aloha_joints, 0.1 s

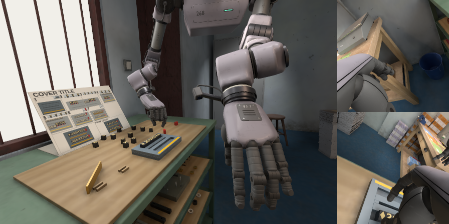R joints -37 22 121 47 -57 -53, 230 -266 94, 0 -1 -100, 58 81 0, 17, tips 15 24 124, 22 69 126, 5 43 74, -11 40 66, -27 38 60. L joints 35 -18 41 152 42 -159, 625 -39 107, 0 0 -100, -100 0 0, 96, tips 15 12 123, 26 -105 124, 5 -106 125, -16 -106 122, -40 -102 103. Torso joints 678. Base. Camera 902 -120 292, -97 -14 -21, -13 99 -5
[0.606, -0.319, 0.712, 2.653, 0.732, -2.778, 1.00, 0.015, 0.012, 0.123, 0.026, -0.105, 0.124, 0.005, -0.106, 0.125, -0.016, -0.106, 0.122, -0.040, -0.102, 0.103, -0.644, 0.388, 2.114, 0.815, -0.998, -0.931, 0.17, 0.015, 0.024, 0.124, 0.022, 0.069, 0.126, 0.005, 0.043, 0.074, -0.011, 0.040, 0.066, -0.027, 0.038, 0.060, 0.678, 0.000, 0.000, 0.000]

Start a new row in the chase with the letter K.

[0.604, -0.319, 0.715, 2.654, 0.732, -2.780, 1.00, 0.015, 0.012, 0.123, 0.026, -0.105, 0.124, 0.005, -0.106, 0.125, -0.016, -0.106, 0.122, -0.040, -0.102, 0.103, -0.645, 0.385, 2.114, 0.813, -0.999, -0.933, 0.18, 0.015, 0.024, 0.124, 0.023, 0.068, 0.126, 0.005, 0.043, 0.074, -0.011, 0.040, 0.066, -0.027, 0.038, 0.059, 0.678, -0.032, 0.021, -0.048]
